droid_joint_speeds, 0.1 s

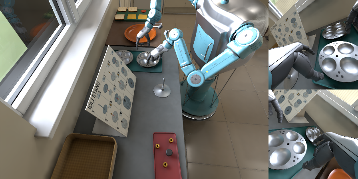R joints -48 135 40 124 46 -41 99, 513 -178 79, -1 16 -99, 100 10 0, 50, tips 15 2 124, 21 92 125, 5 41 106. L joints 54 5 -56 116 5 -115 76, 484 -3 80, 5 -16 -99, -97 -26 0, 47, tips 15 -1 124, 24 -92 125, 6 -34 76. Torso joints 210. Base. Camera 788 737 810, -12 -59 -80, -97 25 -3

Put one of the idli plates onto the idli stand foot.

[0.00, 0.00, 0.00, 0.00, 0.00, 0.00, 0.00, 0.52, 0.000, 0.000, 0.000, 0.000, 0.000, 0.000, -0.004, -0.023, -0.041, 0.00, 0.00, 0.00, 0.00, 0.00, 0.00, 0.00, 0.51, 0.000, 0.000, 0.000, 0.000, 0.000, 0.000, 0.000, 0.000, 0.000, 0.000, 0.000, 0.000, 0.00]
